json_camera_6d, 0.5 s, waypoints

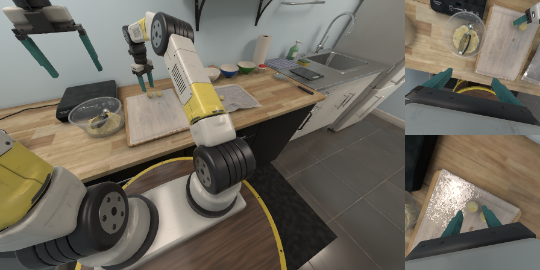R -330 -288 816, -6 65 75, 45 -66 61, 54. L -395 -206 425, 0 68 73, 91 -30 28, 110. Camera 496, 0 -68 -73
{"right": {"position": [-0.330, -0.288, 0.816], "rotation": [-0.891, -0.377, 0.252, 0.449, -0.656, 0.607], "gripper": 0.054}, "left": {"position": [-0.395, -0.206, 0.425], "rotation": [-0.410, -0.669, 0.620, 0.912, -0.300, 0.279], "gripper": 0.110}}

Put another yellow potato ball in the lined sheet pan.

{"right": {"position": [-0.332, -0.254, 0.855], "rotation": [-0.892, -0.375, 0.253, 0.449, -0.657, 0.606], "gripper": 0.048}, "left": {"position": [-0.395, -0.206, 0.425], "rotation": [-0.410, -0.670, 0.619, 0.912, -0.300, 0.279], "gripper": 0.110}}
